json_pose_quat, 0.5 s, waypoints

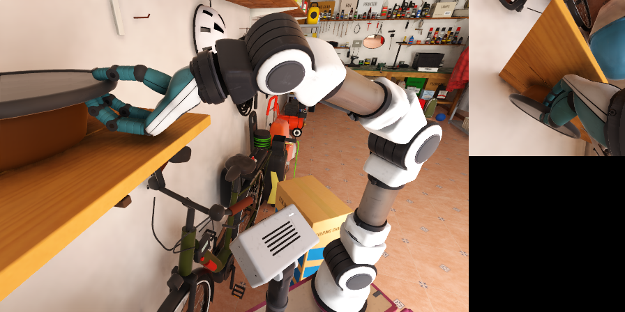R 387 432 1603, 43 84 34, 17 29 -94, 11, tips 15 34 124, 21 59 126, 5 60 124, -12 58 122. Camera 22 412 1666, 79 -39 -48, -45 -89 -1
{"arm": {"position": [0.387, 0.432, 1.603], "rotation": [0.794, -0.560, 0.130, -0.197], "gripper": 0.011, "thumb": [0.015, 0.034, 0.124], "index": [0.021, 0.059, 0.126], "middle": [0.005, 0.060, 0.124], "ring": [-0.012, 0.058, 0.122]}}

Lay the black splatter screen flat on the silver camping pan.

{"arm": {"position": [0.385, 0.424, 1.603], "gripper": 0.029, "thumb": [0.015, 0.025, 0.124], "index": [0.021, 0.069, 0.125], "middle": [0.004, 0.069, 0.125], "ring": [-0.012, 0.070, 0.122]}}
